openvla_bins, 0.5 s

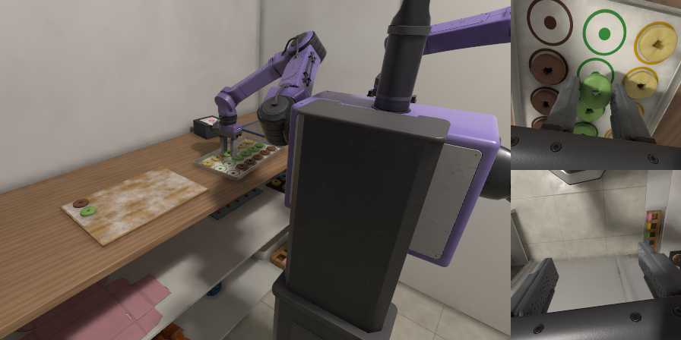R 379 -140 863, -2 89 46, -82 -27 50, 94. L -104 -71 1174, -2 88 47, -83 -27 48, 37. Base. Camera 534, 2 -89 -46

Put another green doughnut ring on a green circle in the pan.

128 128 128 128 128 128 255 127 147 138 128 129 129 145 128 128 128
